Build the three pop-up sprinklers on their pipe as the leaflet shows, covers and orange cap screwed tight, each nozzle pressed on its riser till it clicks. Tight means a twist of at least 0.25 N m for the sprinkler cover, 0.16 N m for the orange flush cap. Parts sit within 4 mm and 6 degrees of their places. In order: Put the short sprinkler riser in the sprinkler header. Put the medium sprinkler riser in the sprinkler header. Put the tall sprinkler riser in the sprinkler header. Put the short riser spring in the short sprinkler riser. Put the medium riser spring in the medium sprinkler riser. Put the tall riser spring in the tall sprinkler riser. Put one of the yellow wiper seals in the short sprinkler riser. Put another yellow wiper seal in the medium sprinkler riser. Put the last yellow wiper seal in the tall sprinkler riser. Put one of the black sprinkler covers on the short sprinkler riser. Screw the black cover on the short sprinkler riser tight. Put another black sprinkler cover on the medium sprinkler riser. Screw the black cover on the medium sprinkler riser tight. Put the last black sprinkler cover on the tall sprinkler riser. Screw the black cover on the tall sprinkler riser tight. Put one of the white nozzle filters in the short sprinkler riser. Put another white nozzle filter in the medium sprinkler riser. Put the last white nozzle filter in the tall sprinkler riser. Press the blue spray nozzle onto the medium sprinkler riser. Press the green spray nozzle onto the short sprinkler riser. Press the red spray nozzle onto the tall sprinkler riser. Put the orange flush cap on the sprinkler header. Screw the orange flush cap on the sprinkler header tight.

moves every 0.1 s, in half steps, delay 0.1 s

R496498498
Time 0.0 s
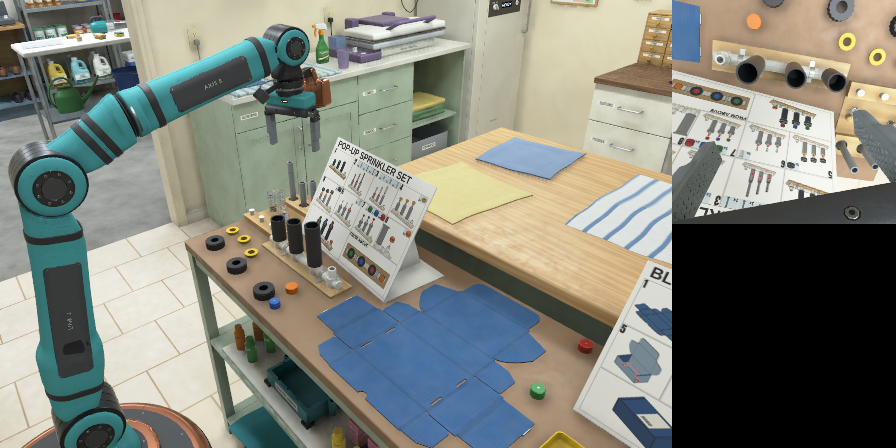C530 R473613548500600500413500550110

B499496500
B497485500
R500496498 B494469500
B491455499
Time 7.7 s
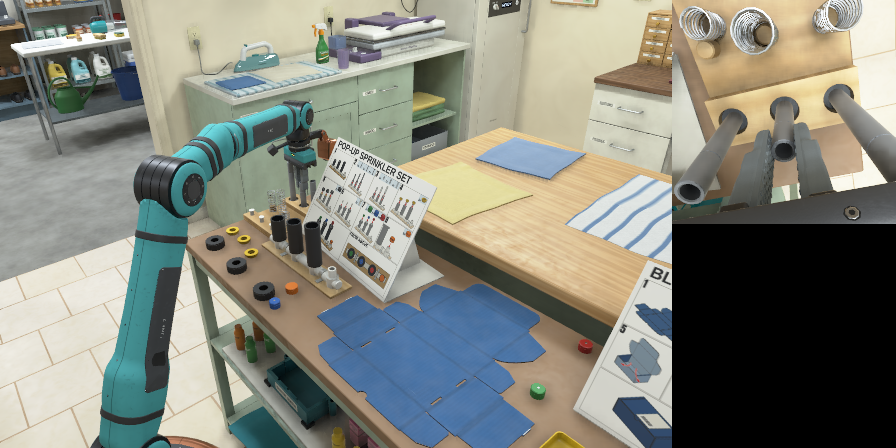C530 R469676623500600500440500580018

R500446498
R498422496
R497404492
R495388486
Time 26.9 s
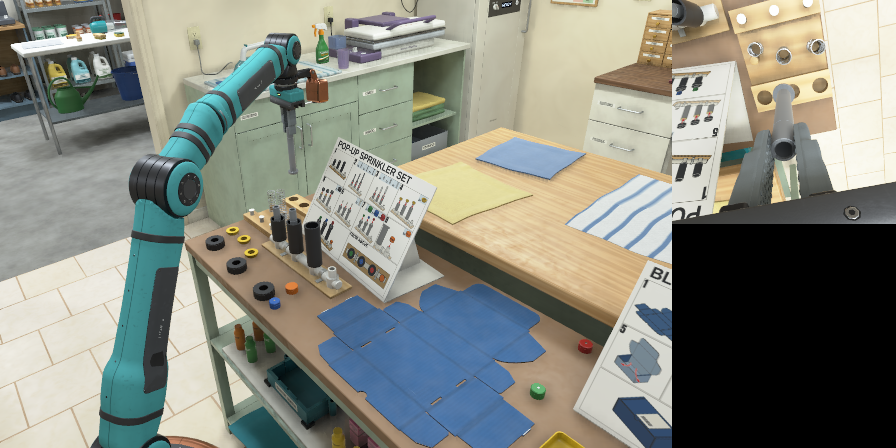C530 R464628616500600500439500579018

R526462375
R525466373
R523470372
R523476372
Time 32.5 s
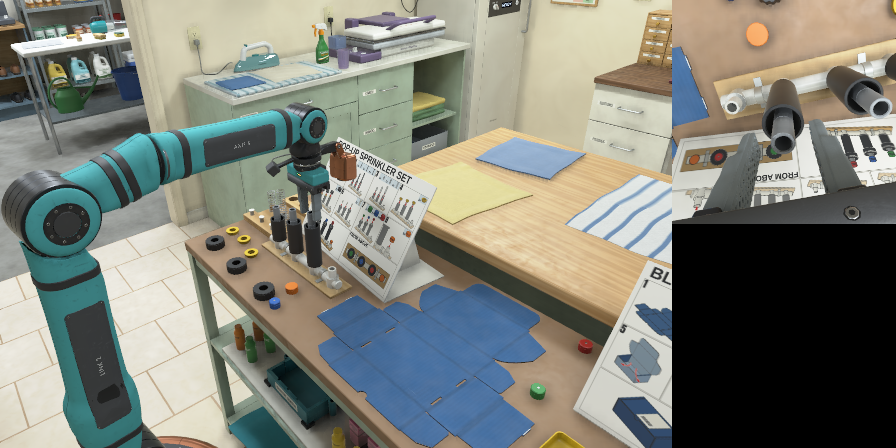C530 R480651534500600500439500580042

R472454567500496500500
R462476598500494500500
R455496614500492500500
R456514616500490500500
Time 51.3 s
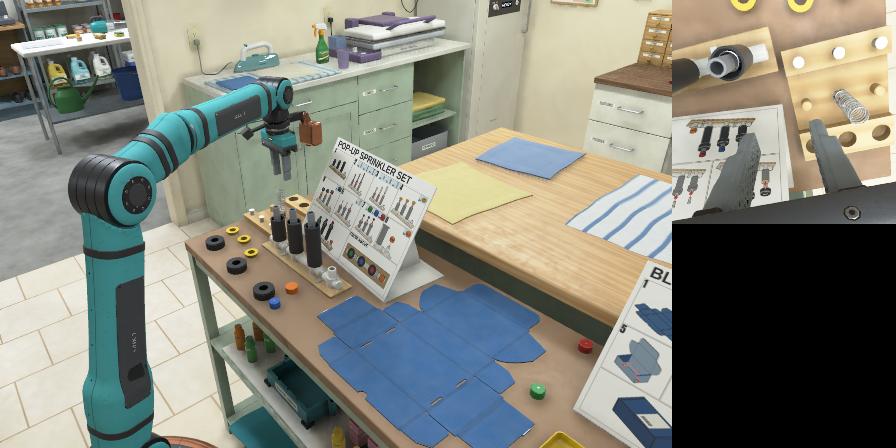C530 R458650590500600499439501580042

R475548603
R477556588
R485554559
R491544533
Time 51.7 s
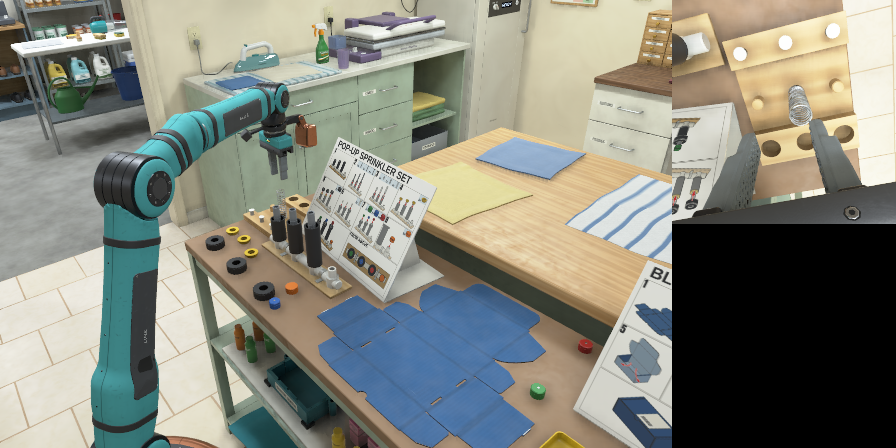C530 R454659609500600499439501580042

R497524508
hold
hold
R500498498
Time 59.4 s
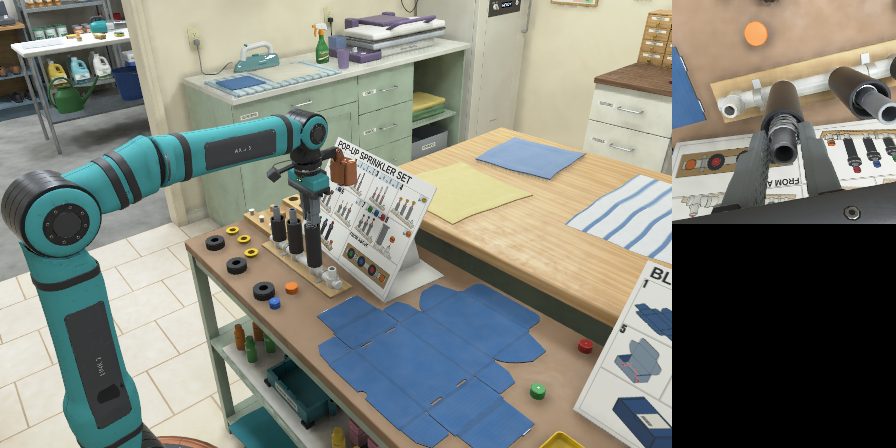C530 R481657534500600500439500580025

hold
hold
hold
R500498498500500500529
hold
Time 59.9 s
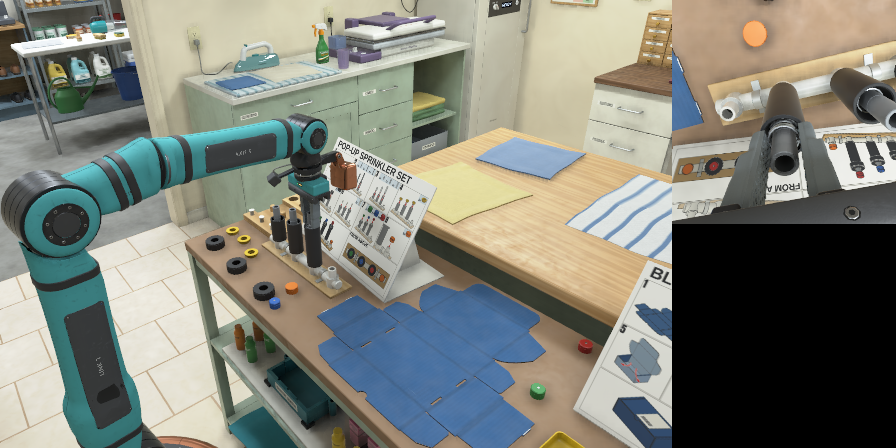C530 R481658534500600500440500580025

hold
hold
hold
hold
R498488500
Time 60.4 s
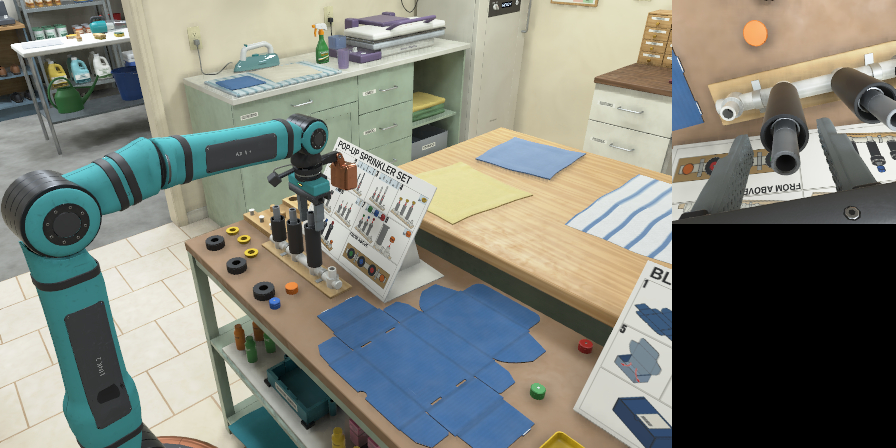C530 R481659534500600500440500580054

R498474500
R498454498
R498440498
R485434509
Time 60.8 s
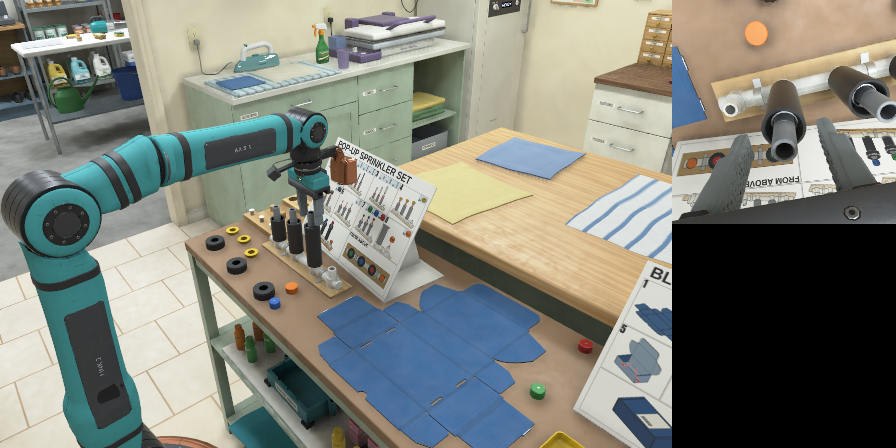C530 R481654534500600500440500580054

R459436534
R432456556
R414482572
R408508576
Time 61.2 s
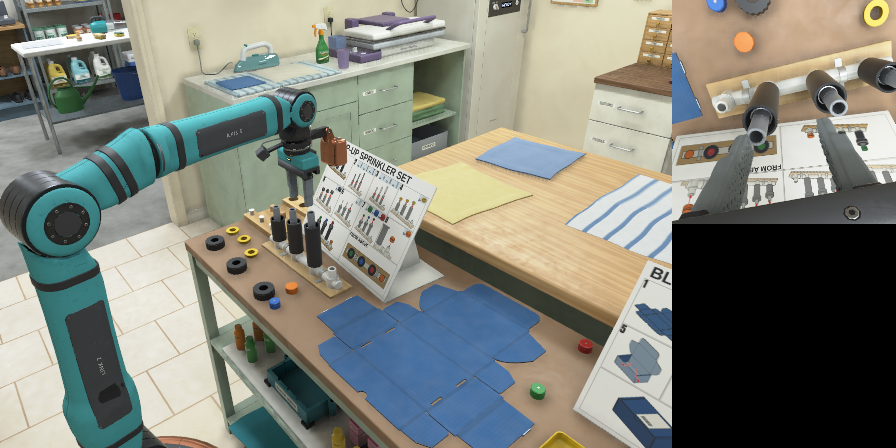C530 R473644540500600500439500580054

R404524578
R406534578
R408540578
R410548576
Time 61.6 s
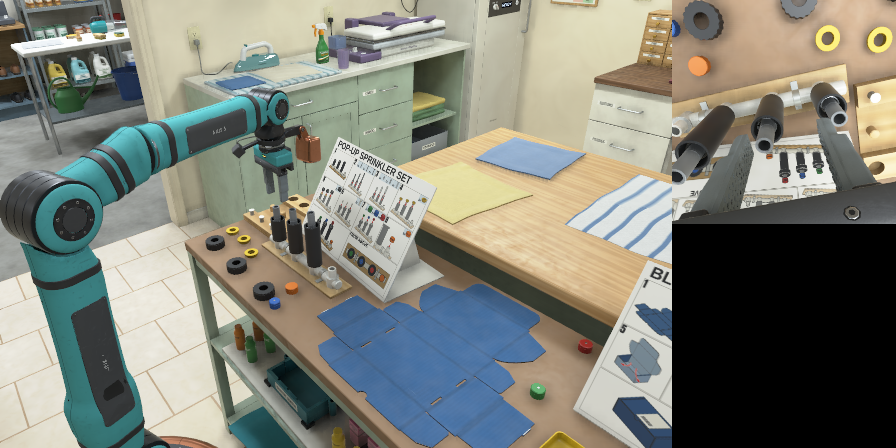C530 R457648554500600500439500580054

R412554574
R414560572
R417566567
R423576563
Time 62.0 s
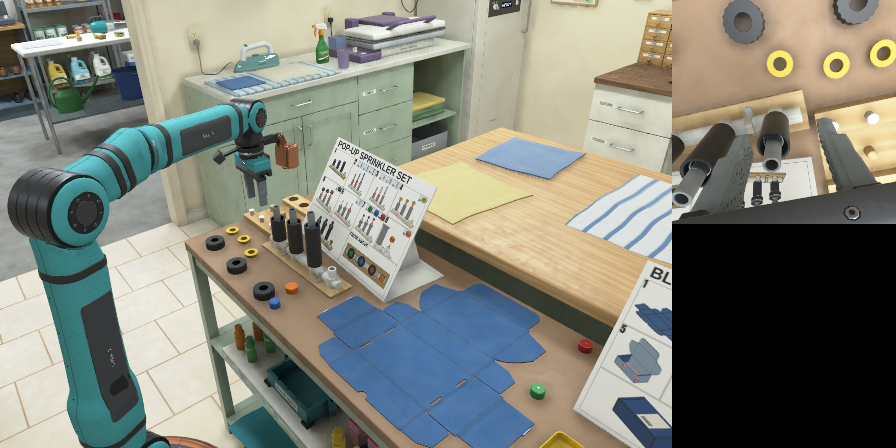C530 R442658568500600500439500580054

R431586558
R442594549
R457600536
R472588522
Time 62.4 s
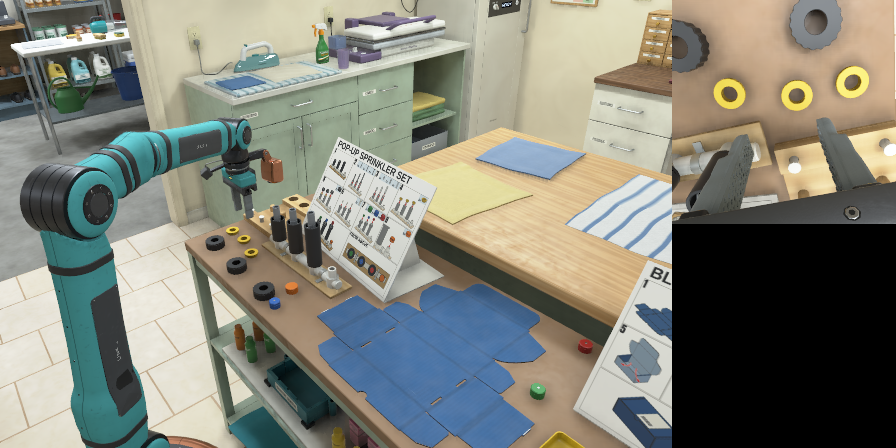C530 R430674578500600500439500580054

R485568509
R492544503
hold
hold
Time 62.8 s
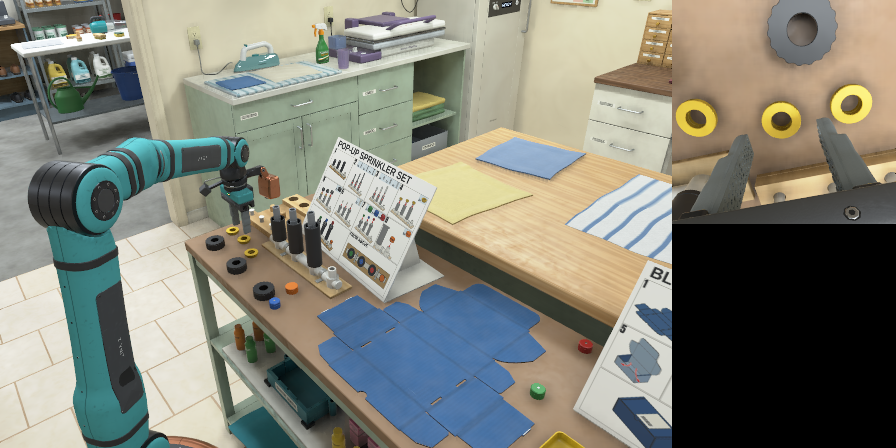C530 R427686580500600500439500580054

R500498498500500500500
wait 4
R504498498
hold
hold
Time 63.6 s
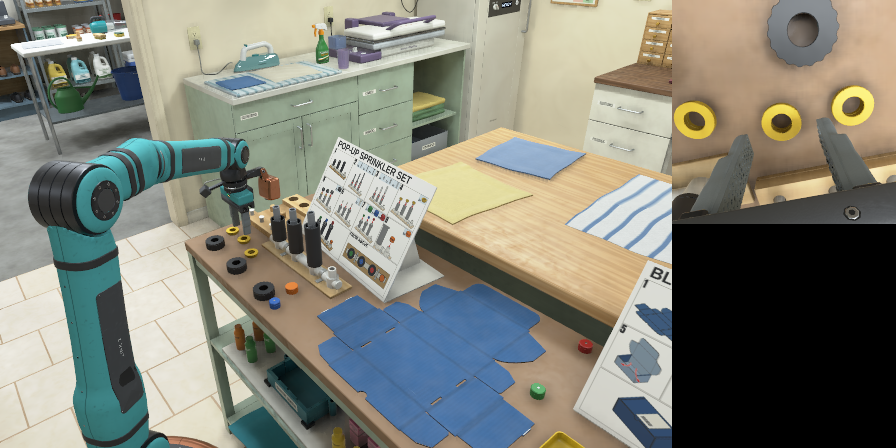C530 R427686580500600500439500580054

hold
hold
R500510496
R500524496
R500534496
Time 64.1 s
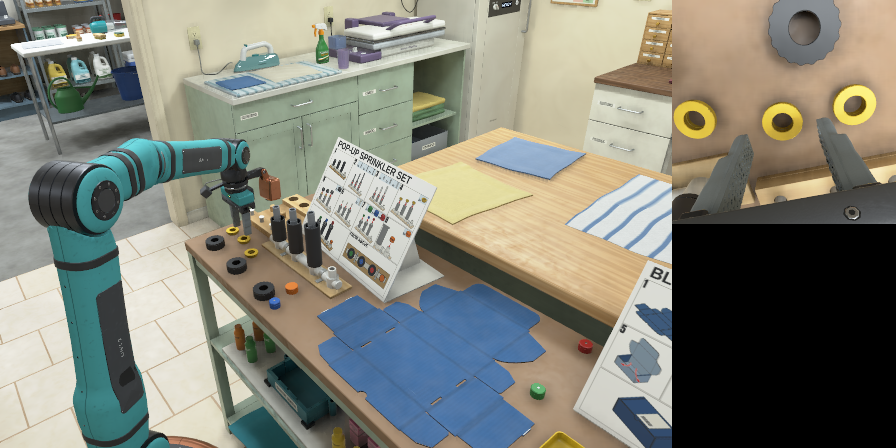C530 R427687580500600500439500580054

R500534498
R500530496
R500524498
R500514498
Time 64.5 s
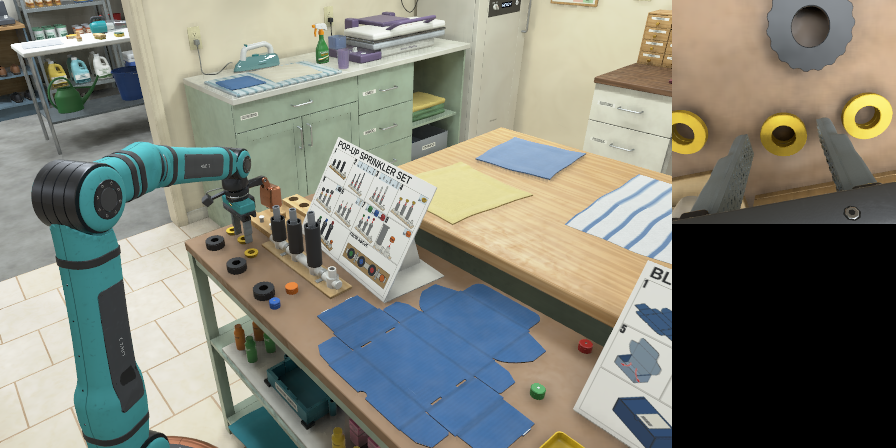C530 R427694580500600500439500580054

hold
hold
hold
R500498498500500500482
hold
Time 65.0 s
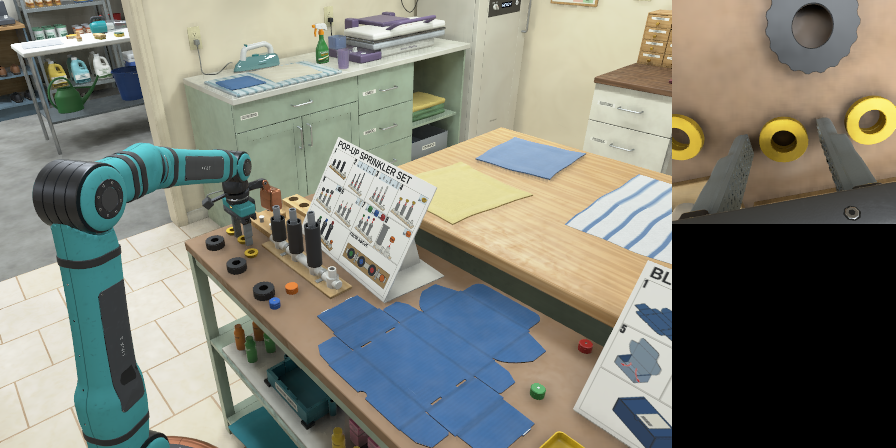C530 R427695580500600500439500580054

hold
hold
hold
hold
R500478498
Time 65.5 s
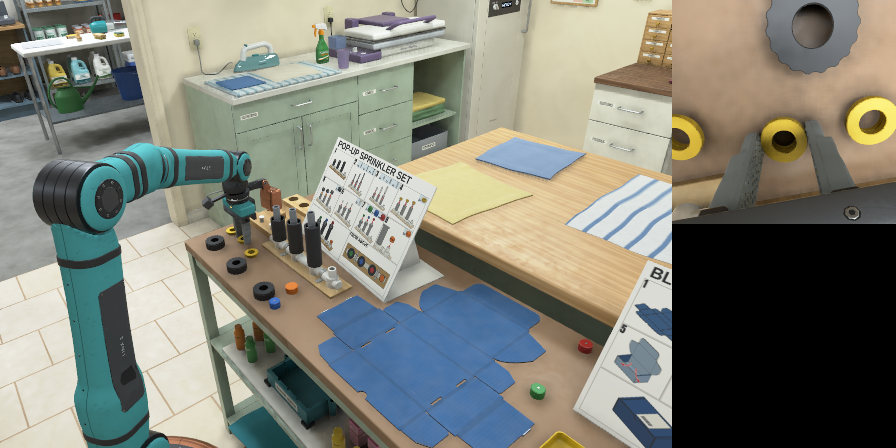C530 R427695580500600500439500580036

R502456498
R504422496
R508400495
R517384491
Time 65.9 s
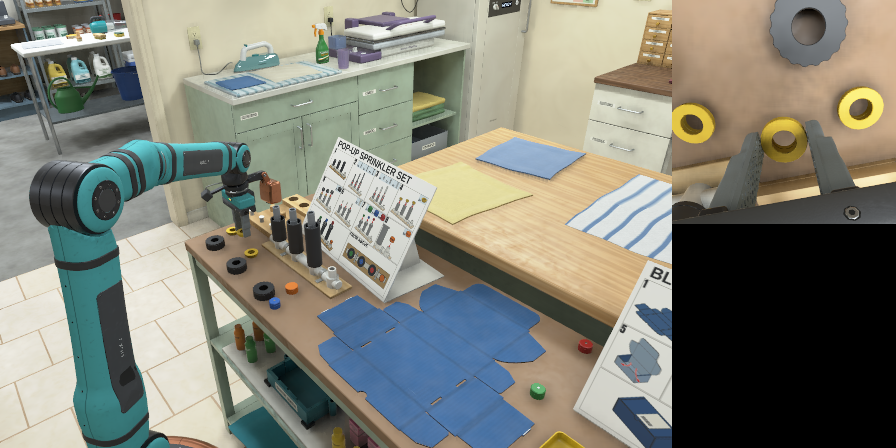C530 R427689580500600500439500580036

R527380486
R542386478
R558394473
R575408466
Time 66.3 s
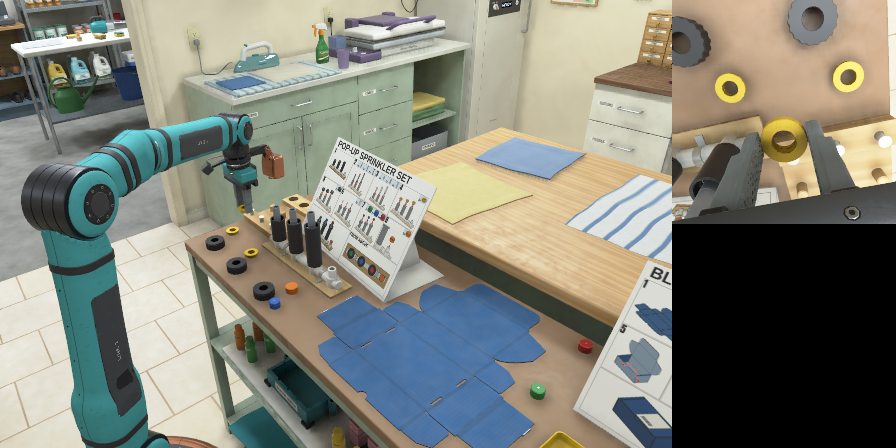C530 R433666577500600500439500580036

R587424461
R595452458
R591480458
R566510468
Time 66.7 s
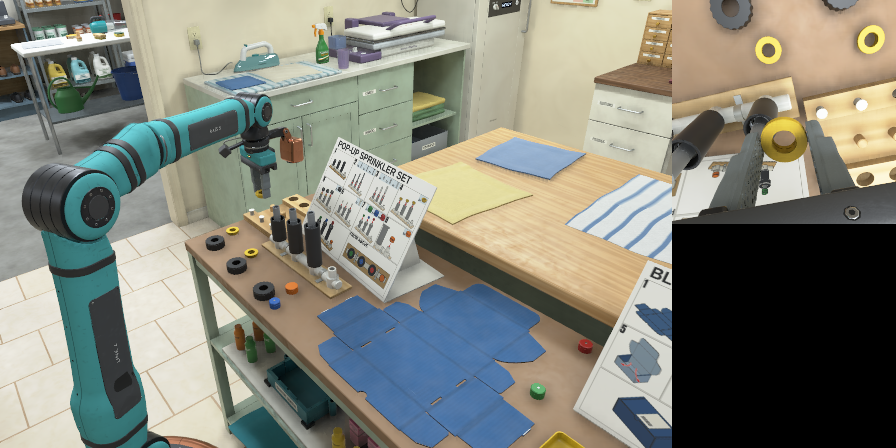C530 R448654571500600500439499580036

R537524481
R511522493
R502512498
hold
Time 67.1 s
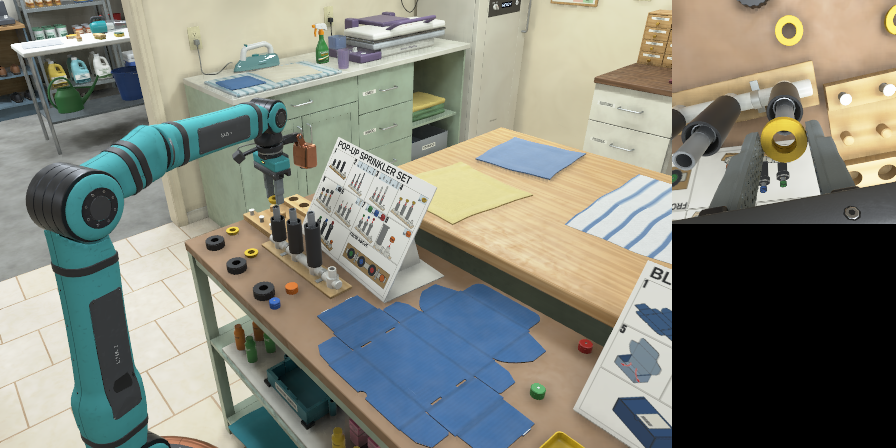C530 R455658568500600500439500580036

hold
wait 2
R498506498
R498516498
R498520498
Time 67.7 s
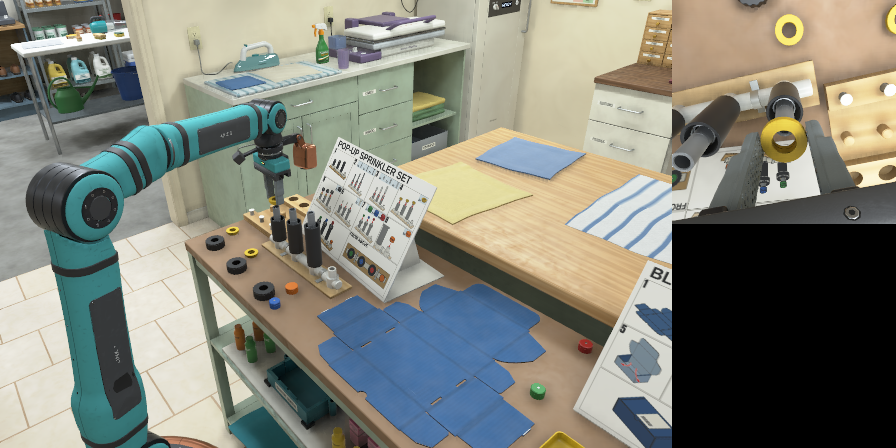C530 R455658568500600500439500580036

R498520498
R498522498
R498528498
R500536498
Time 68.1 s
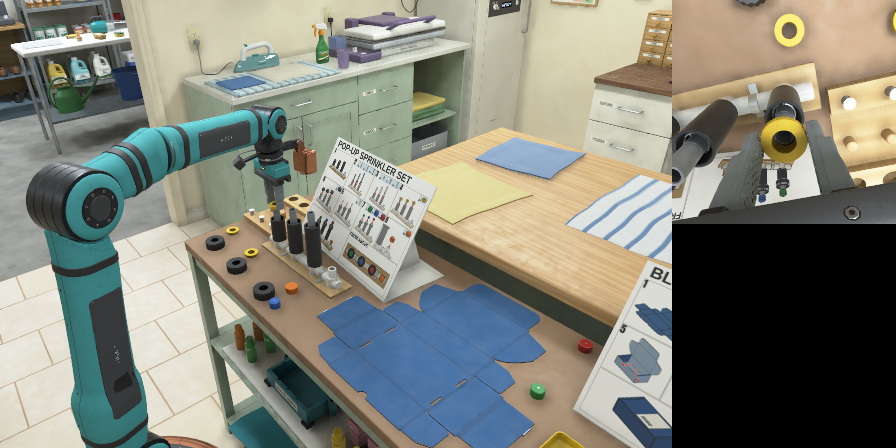C530 R455662568500600500439500580036

R500538498
R500534498
R500524498
hold
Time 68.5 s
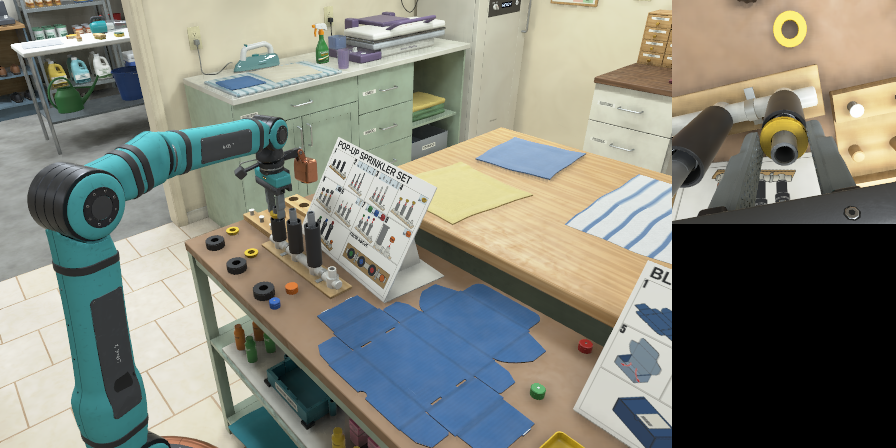C530 R455669568500600500439500580037

hold
hold
R498498500500500500517
hold
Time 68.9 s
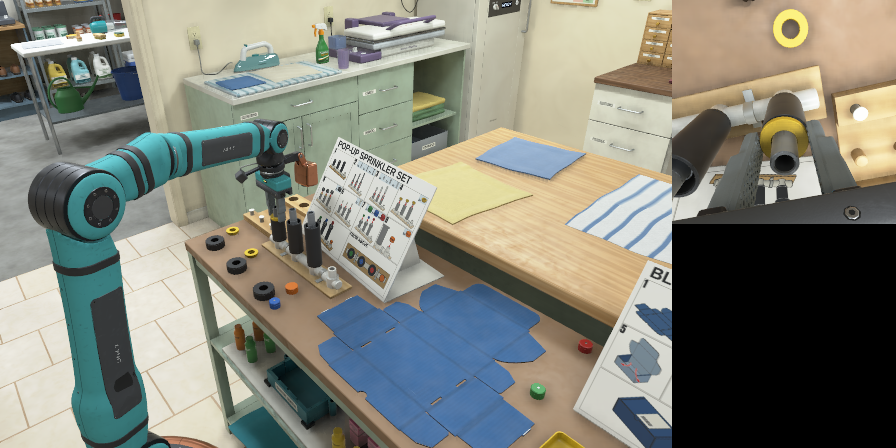C530 R455671568500600500439500580038

hold
R500498498
R500496498
R500482498
R498464498
R498440498
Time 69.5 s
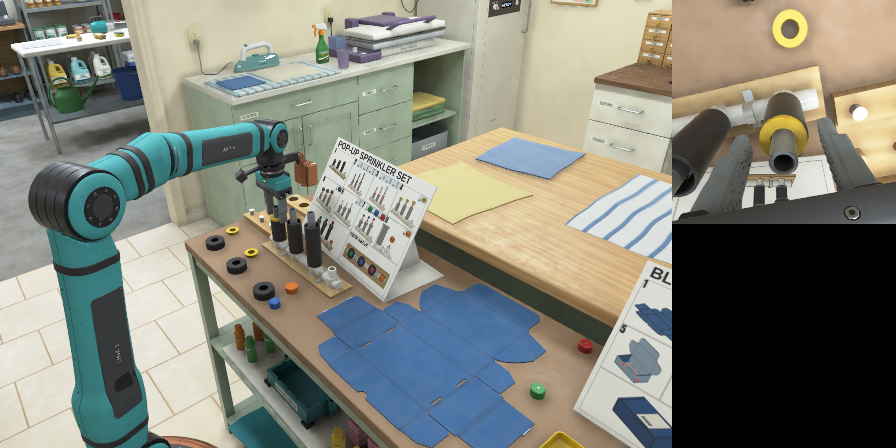C530 R455671568500600500439500580055

R492428503
R466432521
R433450542
R407482560
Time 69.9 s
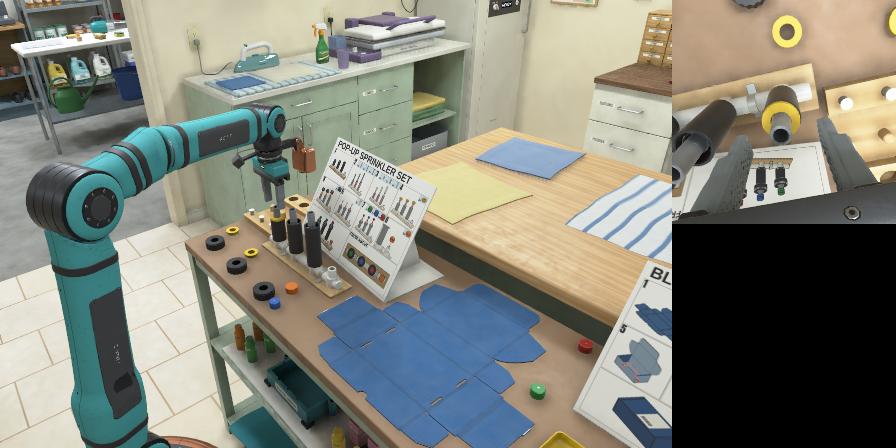C530 R453659569500600500439500580055

R397510567
R397538567
R399554565
R407568560
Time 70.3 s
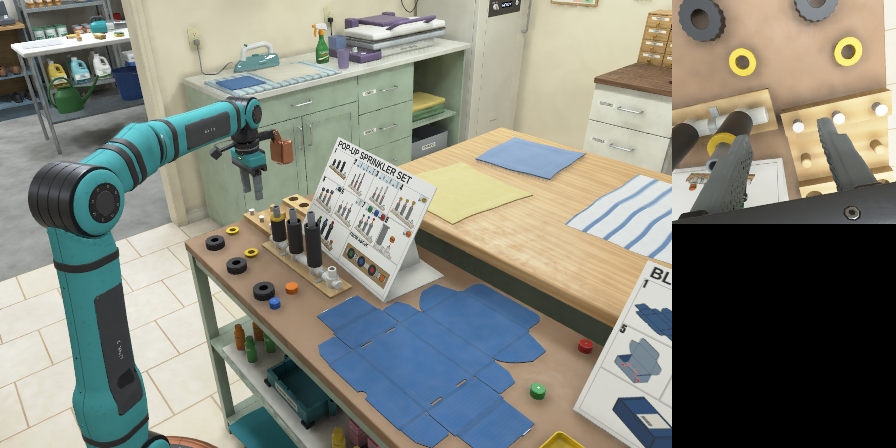C530 R436659580500600500439501580055

R414578555
R430590546
R447596535
R467584519
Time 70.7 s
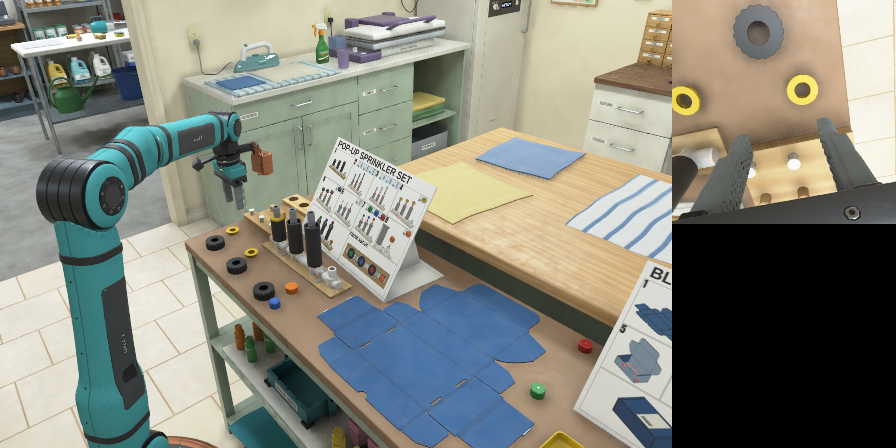C530 R422671589500600499439501580055

R485562507
R494532501
hold
hold
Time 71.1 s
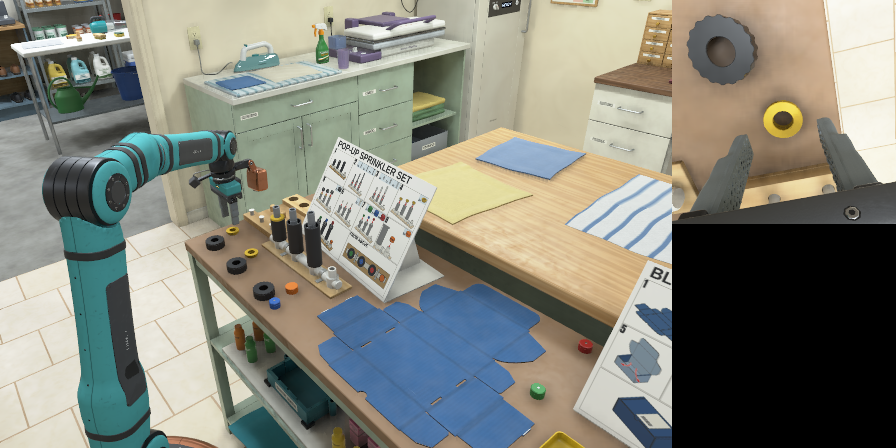C530 R416686593500600499439500580055

hold
R502510498
R502524498
R502536496
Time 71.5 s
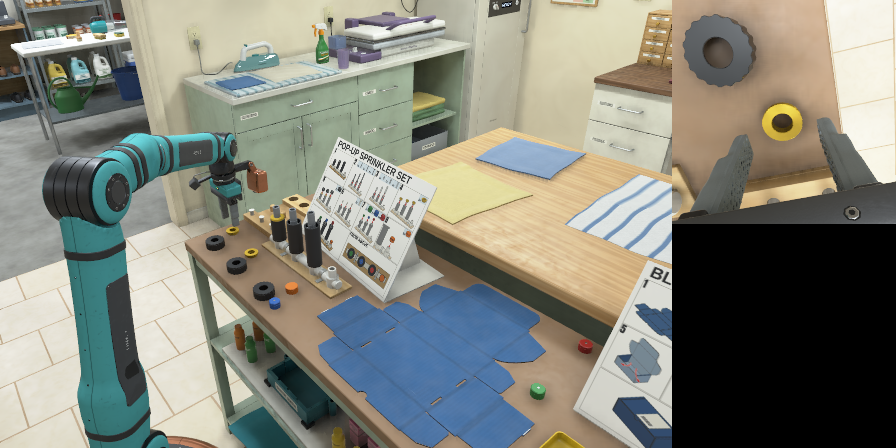C530 R416687593500600500439500580055

R502536496
R502530496
R502522498
R500514498
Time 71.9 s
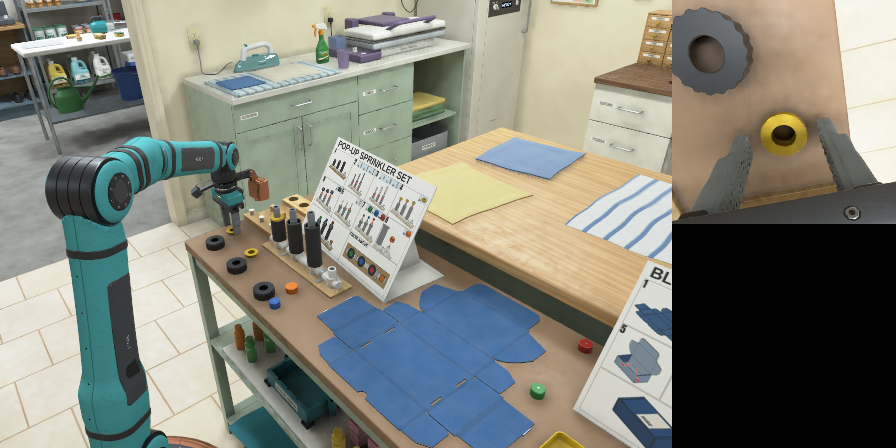C530 R417693593500600500439500580055

hold
hold
hold
R500496498502500500481
hold
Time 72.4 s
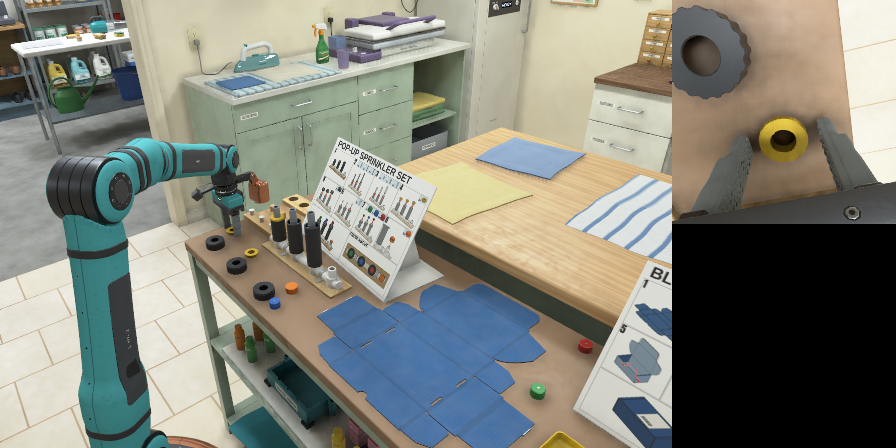C530 R417695593500600500439500580055

hold
hold
hold
hold
R502478498
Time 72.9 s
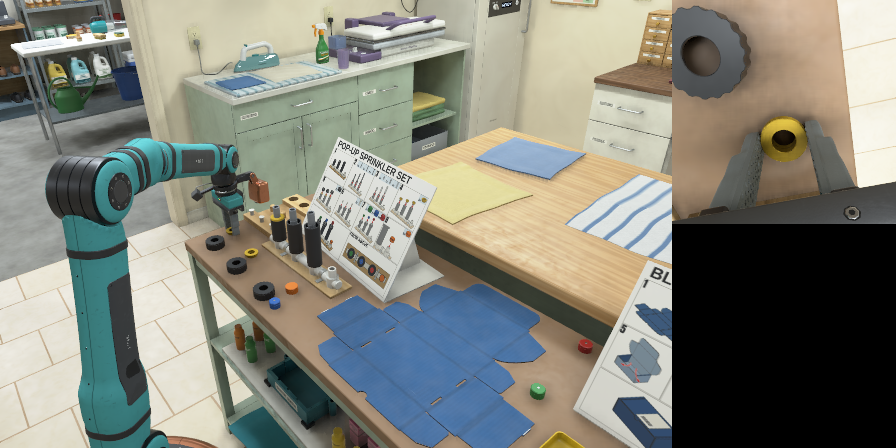C530 R417695593500600500439500580036

R502454498
R505418494
R509396489
R520378480
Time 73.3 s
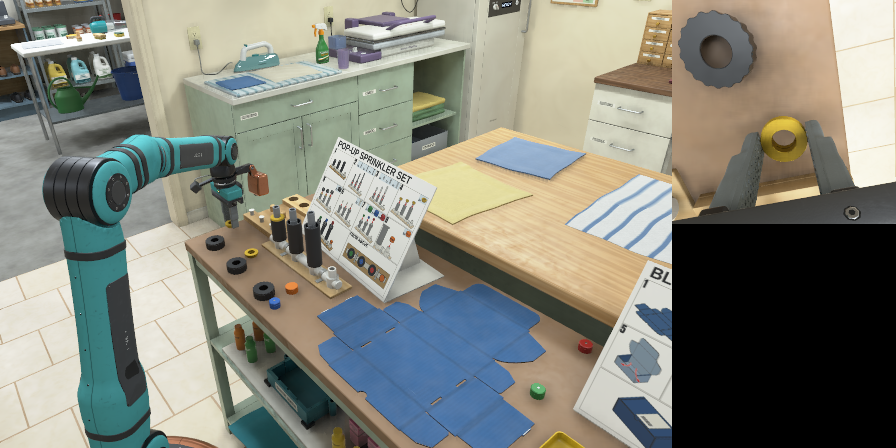C530 R417686593500600500439500580036

R530376473
R545382462
R556390453
R567402440
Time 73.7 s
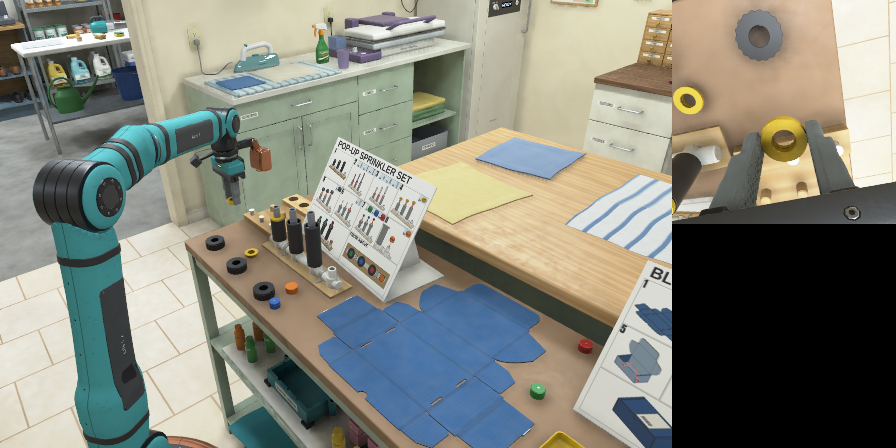C530 R423665588500600501439499580036

R577414433
R584428427
R590438424
R594452420
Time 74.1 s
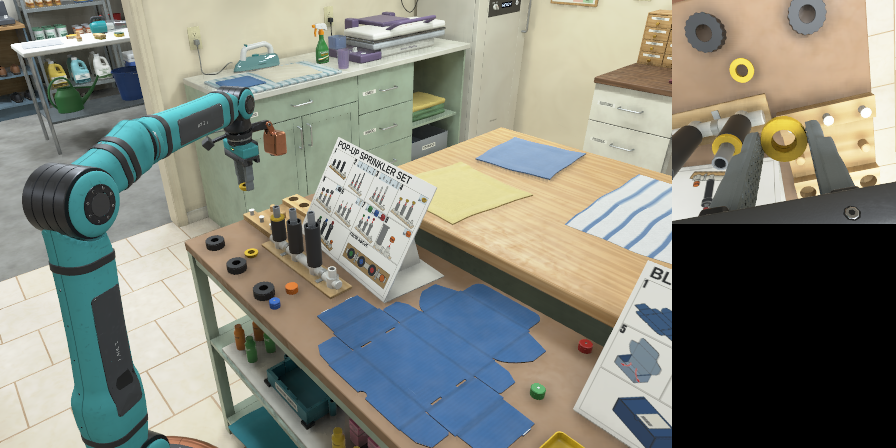C530 R437650577500600501439499580036

R597462418
R599474415
R599488415
R594508420498500498500
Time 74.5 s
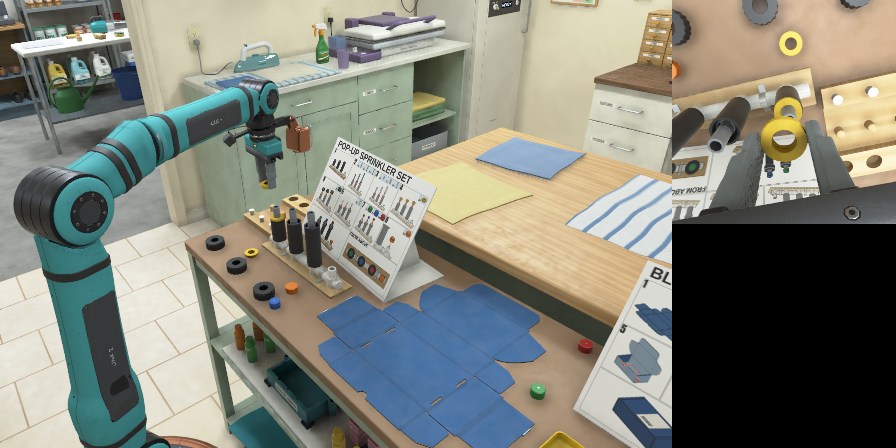C530 R454644562499600501440499580036

R582526429
R556540451
R530542473
R509530491
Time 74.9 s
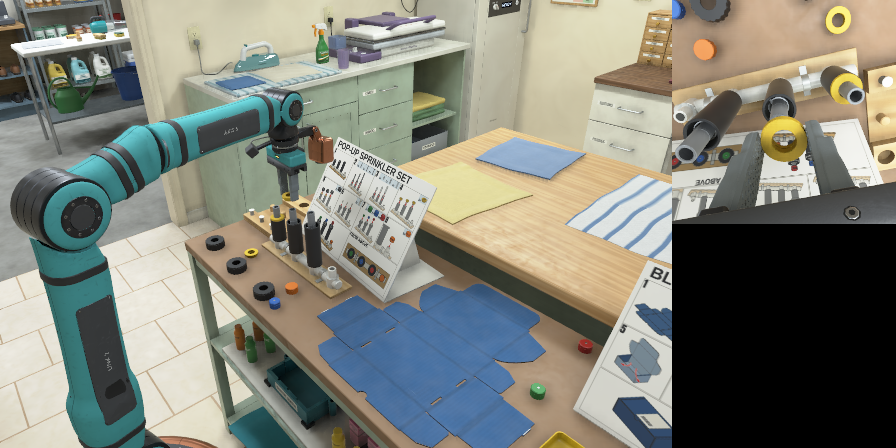C530 R467649551499600500440499580036

hold
hold
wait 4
R498500498
hold
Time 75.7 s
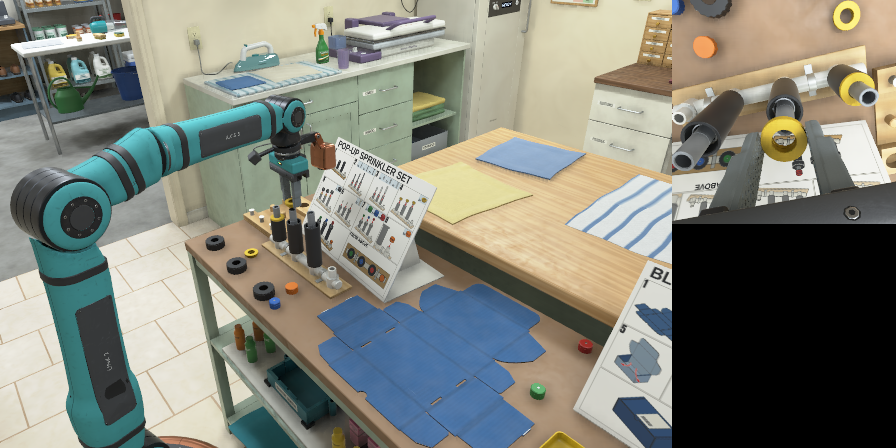C530 R468652551500600500439500580036

hold
hold
R498506500
R498514500
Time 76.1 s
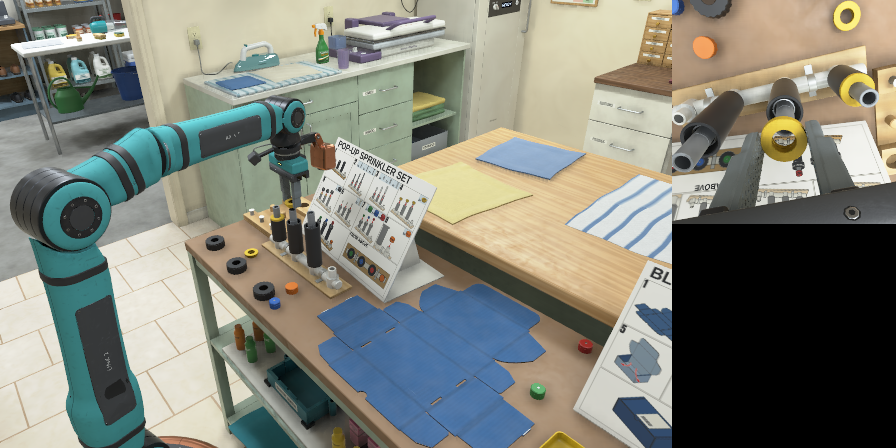C530 R468652551500600500439500580036

R498520500
R498520498
R498524498
R498530498
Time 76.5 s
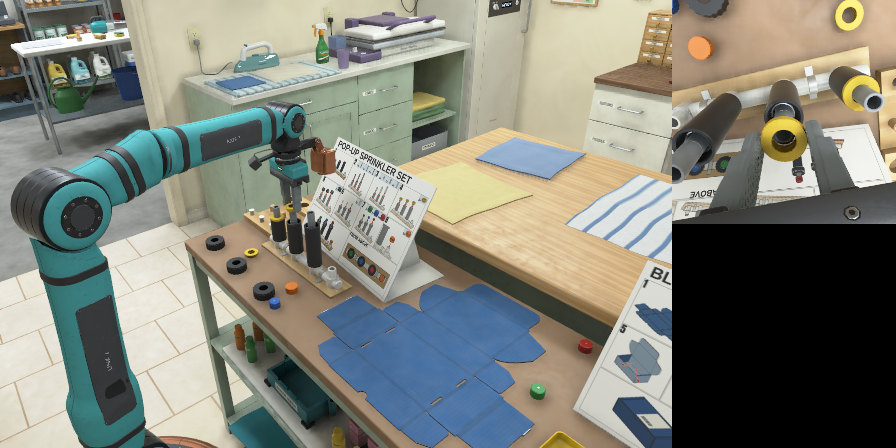C530 R468656551500600500439500580036

R498536498
R498538498500500500497
R498530498500500500509
R498524500
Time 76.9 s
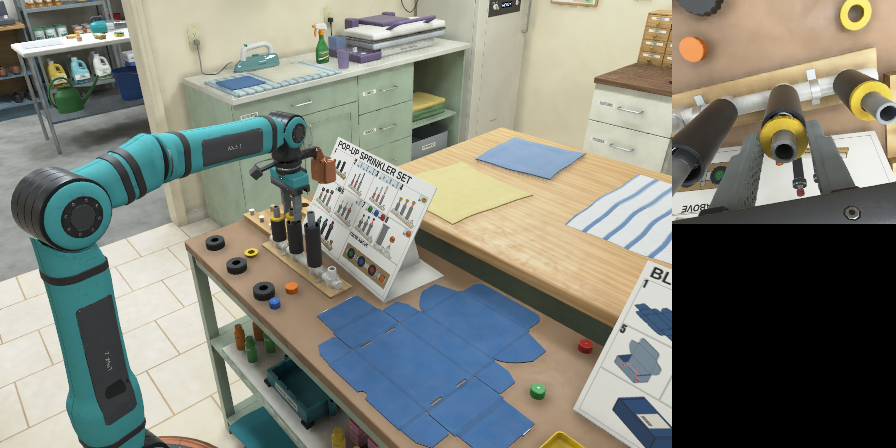C530 R468662551500600500439500580036

hold
hold
R498500498
hold
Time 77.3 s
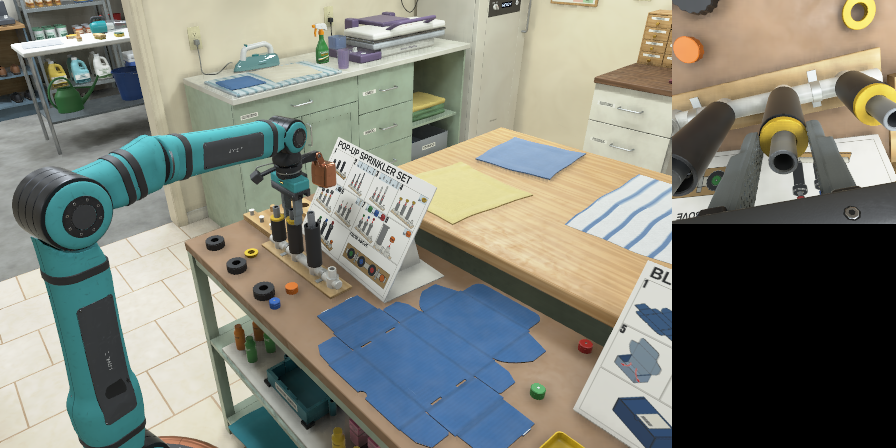C530 R468665551500600500439500580037

hold
hold
hold
R498498498500500500517
hold
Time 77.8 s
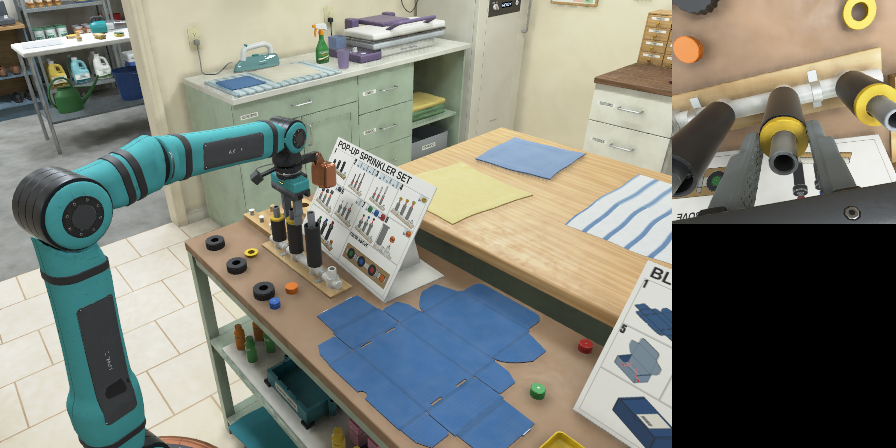C530 R468665551500600500439500580037

hold
hold
R500496498
R500482498
R500466498
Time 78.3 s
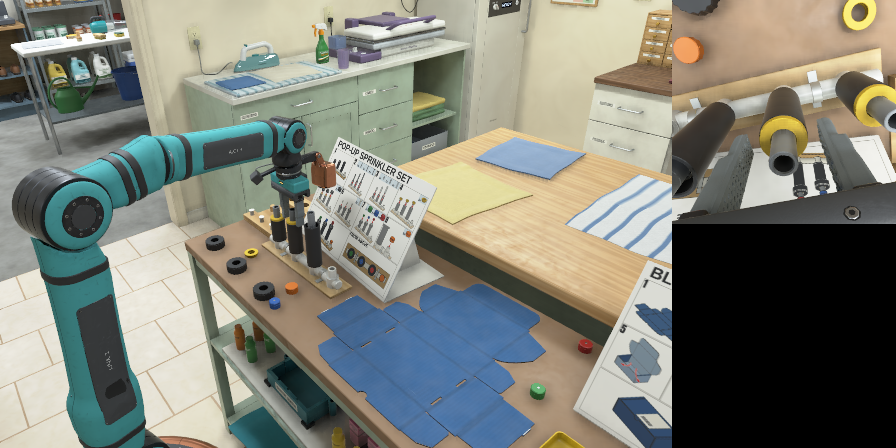C530 R468665551500600500439500580054

R498446500
R492436501500498500500
R465438509500492500500
R433452518500484500500
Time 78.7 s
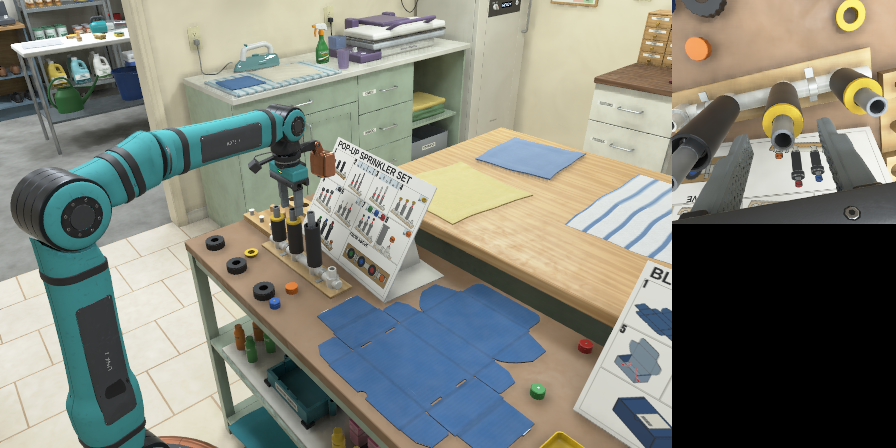C530 R467656551500600500439500579054

R404486528500476500500
R394520531500470500500
R396554531500464500500
R404574528502462502500
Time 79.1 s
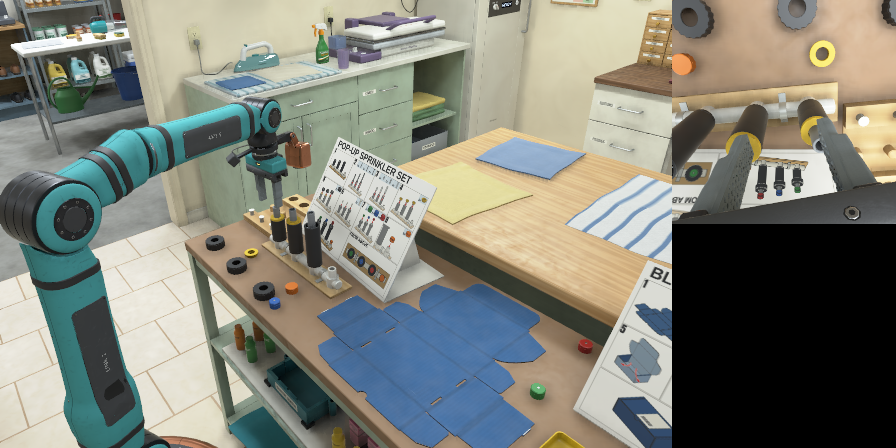C530 R451654556501600500428501569054

R420592523502462502500
R435602518502466502500
R457608512500470500500
R472604506500474500500
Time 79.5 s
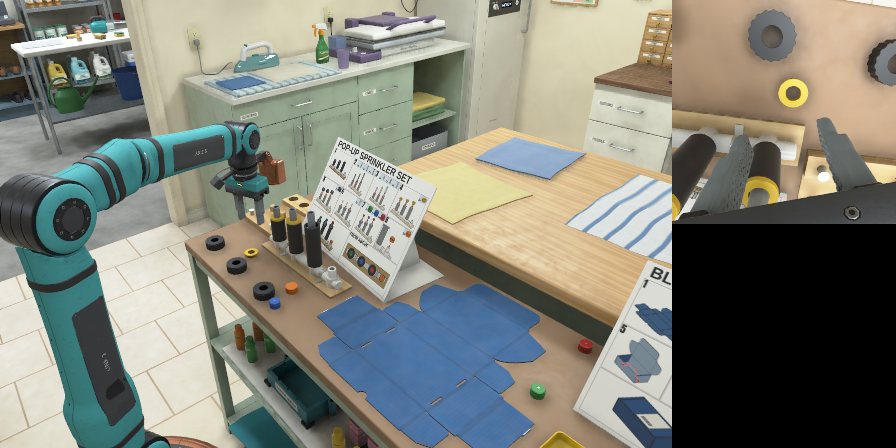C530 R437671560500600500414500551054

R486584503500482500500
R492560501502488502500
R498530498
hold
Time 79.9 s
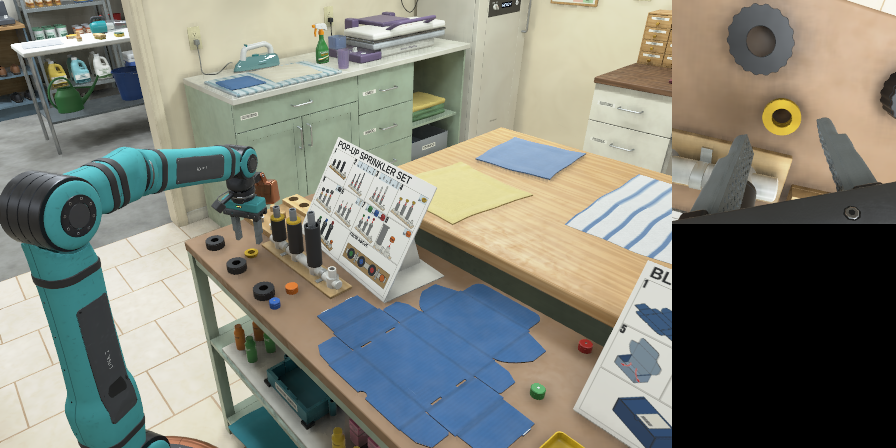C530 R435685561500600500409500541054

hold
hold
hold
R500512498
R500524498
